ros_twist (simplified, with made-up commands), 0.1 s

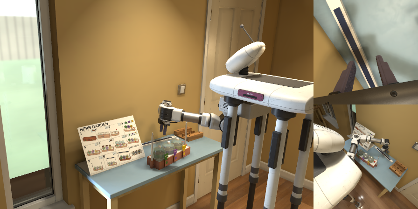R 820 -5 99, 14 0 -99, -97 22 -13, 42. Base. Camera -710 1349 900, 74 -62 -28, -64 -77 3

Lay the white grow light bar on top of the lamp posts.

twist: {linear: {x: 0.086, y: 0.018, z: -0.139}, angular: {x: -0.08, y: 0.01, z: 0.40}}
gripper: {position: 0.042}
cmd_vel: {linear: {x: 0.000, y: 0.000}, angular: {z: 0.00}}
